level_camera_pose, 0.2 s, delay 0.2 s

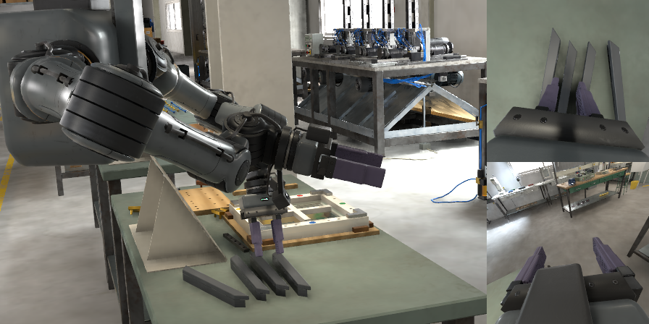R 188 245 1091, 96 26 -14, -15 0 -99, 94. L 26 501 1499, 8 94 -33, -97 0 -25, 36. Base. Camera 575, -1 20 98, 100 6 0
R547561523596526486485500401094 L506625625508594467403500475036 B500500500

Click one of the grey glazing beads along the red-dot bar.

L506634626509594467403500475036
